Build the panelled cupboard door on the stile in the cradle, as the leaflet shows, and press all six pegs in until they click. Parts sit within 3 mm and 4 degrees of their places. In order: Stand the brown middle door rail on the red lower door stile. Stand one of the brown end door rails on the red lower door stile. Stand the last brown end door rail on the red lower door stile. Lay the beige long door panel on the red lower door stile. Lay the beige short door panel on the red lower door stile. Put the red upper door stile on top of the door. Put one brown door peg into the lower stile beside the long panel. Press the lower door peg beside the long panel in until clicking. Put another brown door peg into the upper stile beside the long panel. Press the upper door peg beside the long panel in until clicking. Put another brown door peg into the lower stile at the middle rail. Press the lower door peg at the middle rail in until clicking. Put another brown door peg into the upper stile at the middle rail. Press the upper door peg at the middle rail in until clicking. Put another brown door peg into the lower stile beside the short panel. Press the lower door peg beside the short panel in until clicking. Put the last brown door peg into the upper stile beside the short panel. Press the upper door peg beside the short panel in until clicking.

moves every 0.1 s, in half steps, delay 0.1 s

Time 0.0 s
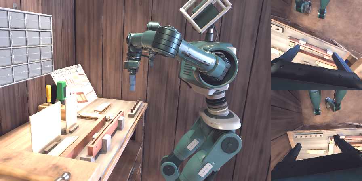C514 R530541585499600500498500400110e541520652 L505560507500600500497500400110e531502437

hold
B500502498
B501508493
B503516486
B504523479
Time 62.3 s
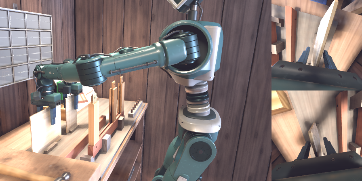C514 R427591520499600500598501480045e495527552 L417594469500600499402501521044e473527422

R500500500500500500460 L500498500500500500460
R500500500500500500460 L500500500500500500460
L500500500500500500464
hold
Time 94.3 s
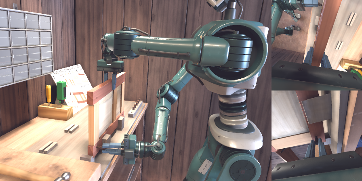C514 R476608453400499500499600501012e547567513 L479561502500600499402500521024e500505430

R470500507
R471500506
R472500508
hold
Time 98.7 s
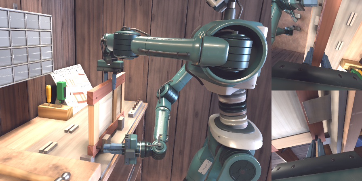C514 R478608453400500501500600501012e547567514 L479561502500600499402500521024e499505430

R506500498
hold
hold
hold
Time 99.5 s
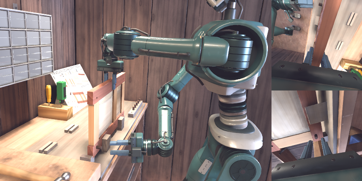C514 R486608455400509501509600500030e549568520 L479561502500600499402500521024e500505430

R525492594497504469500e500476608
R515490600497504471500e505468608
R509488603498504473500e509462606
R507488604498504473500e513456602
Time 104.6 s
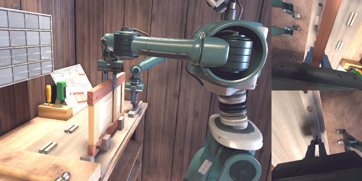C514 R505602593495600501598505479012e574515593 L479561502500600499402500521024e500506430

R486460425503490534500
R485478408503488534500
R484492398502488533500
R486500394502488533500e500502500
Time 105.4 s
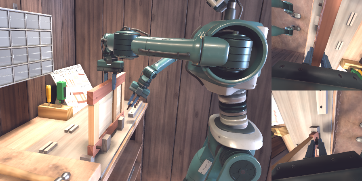C514 R500595553450586501586550496012e582515595 L479561502500600499402500521024e500506430

R486490397499494535500
R486486397497496537500
R487482398497498537500
R488478403496500538500
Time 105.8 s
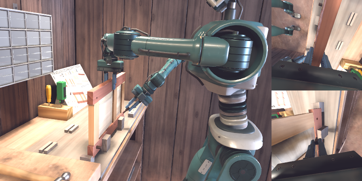C514 R497593530429571497571571498012e575524592 L479561502500600499402500521024e500506430

R488474408496502538500e455562459
R490472408496502538500e454564452
R490470408496502538500e454568442
R492468407497504537500e453572432
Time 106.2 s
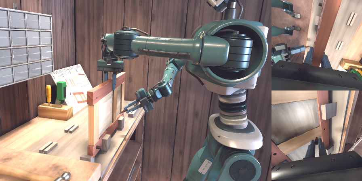C514 R495588510413549496549587494012e565538583 L479561502500600499402500521024e500505430

R492464404499506535500e451570421
R492460401499506533500e452566410
R494458403501508528500e454556403
R493454406504510526500e455548394
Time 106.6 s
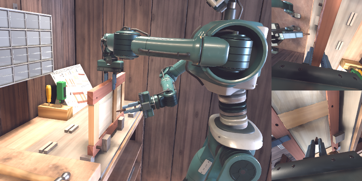C514 R494580489403525500525596492012e555553566 L479561502500600499402500521024e500506430

R495452407505510522500e458538389
R495452407507512518500e461528386
R493450409507514515500e477526383
R490448411509514513500e502534382
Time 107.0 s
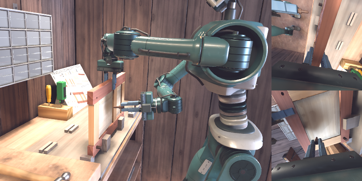C514 R493569469401510509509599494012e546561542 L479561502500600499402500521024e500506430

R478448416510514512500e521536385
R466452426509512511500e514520396
R455468454506508508500
R453484482
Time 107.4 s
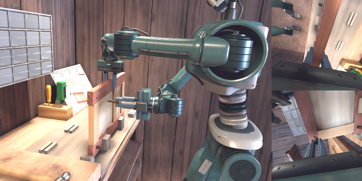C514 R488558452402501520501600500012e547567518 L479561502500600499402500521024e500505430

R465494499501500502500
R483500501
hold
hold
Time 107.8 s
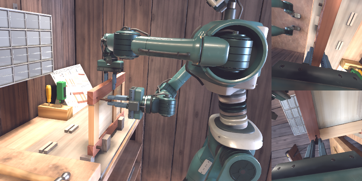C514 R482557451402500521500600501012e545566514 L479561502500600499402500521024e499505430

hold
R491498502
R483496504
R475498505
R474500506
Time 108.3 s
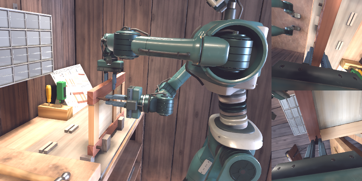C514 R479557452402499521500600501012e545565514 L479561502500600499402500521024e500505430

R483500504
hold
hold
hold
R491500502
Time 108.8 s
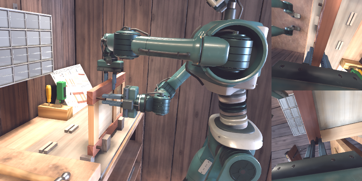C514 R477557452402499521500600501012e544564515 L479561502500600499402500521024e500505430

R483500504
R475500505
R474500506
R474500506
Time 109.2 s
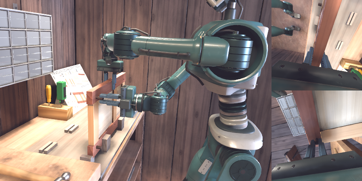C514 R474557453402500521500600501012e543564515 L479561502500600499402500522024e500505430

R471500506
R477500507
R484500506
hold
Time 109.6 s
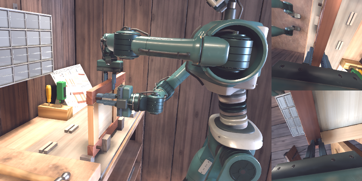C514 R471557453402500520500600501012e543563515 L479561502500600499402500522024e500506430

hold
R501500502
R508500501
R508500501
hold
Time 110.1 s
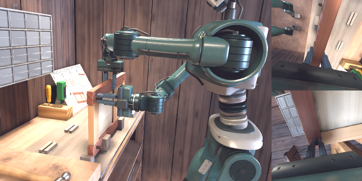C514 R472557453402500520500600501012e543563516 L479561502500600499402500521024e500505430

hold
hold
R494500502
R485500505
R480500504
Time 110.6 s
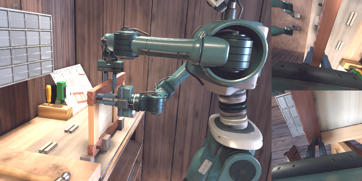C514 R471557453402500520500600501012e543563516 L479561502500600499402500521024e500505430

R477500507
hold
hold
R485500505
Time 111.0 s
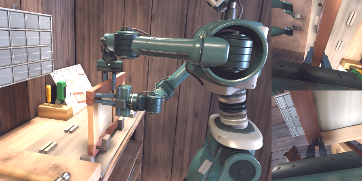C514 R470556454402500520500600501012e542563515 L478561502500600499402500522024e500506430

hold
R488500505
R501500502
R513500500e498498504
R513500500
hold
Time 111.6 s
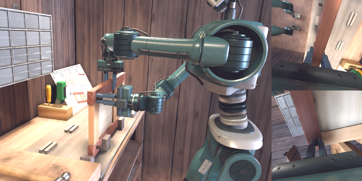C514 R471557453402500520500600501012e542563516 L479561502500600499402500520024e499505430

hold
R503500500500502500518
hold
hold
hold
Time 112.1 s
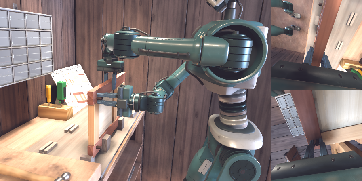C514 R472557454402500521500600501022e542563516 L479561502500600499402500521024e499505430

hold
hold
R523500496
R542500493500500500470
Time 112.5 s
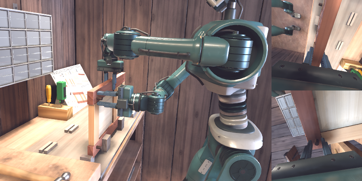C514 R472556453402500521500600501030e542563515 L479561502500600499402500521024e499505430

R533500496
hold
hold
hold
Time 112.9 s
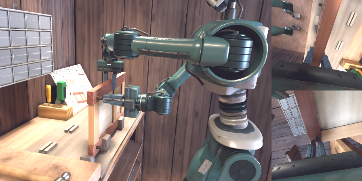C514 R478556453402500521500600501004e544565515 L479561502500600499402500521024e499505430

hold
hold
hold
R490500503
R478500505
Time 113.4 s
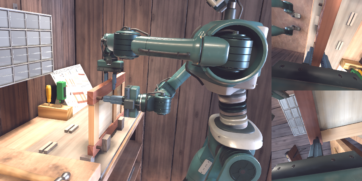C514 R477556453402500521500600501000e544565515 L479561502500600499402500521024e499505430

R474500506
R474500506500498503500
R475500505
R478500505500500500500
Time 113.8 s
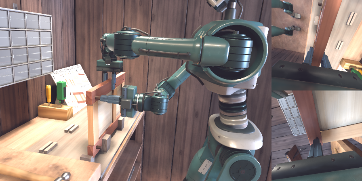C514 R475556453402499520499600501000e543564516 L478561502500600499402501522024e500506430

hold
hold
R504502499
R525502495500500500530
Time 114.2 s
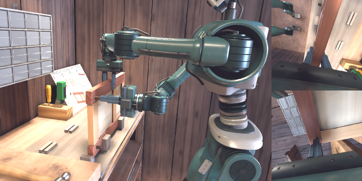C514 R475556453402499520499600501000e543564516 L478561502501600499402501521024e500506430

R525500495
R513500497500500500500
R503502500
hold
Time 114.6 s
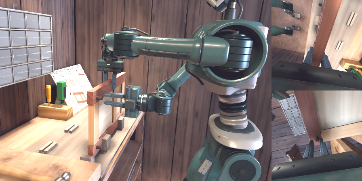C514 R478556452402499520499600501024e545565515 L479562502500600499402500521024e499506430

hold
hold
hold
R536506511498500488500e508508512
R569514528495500475500
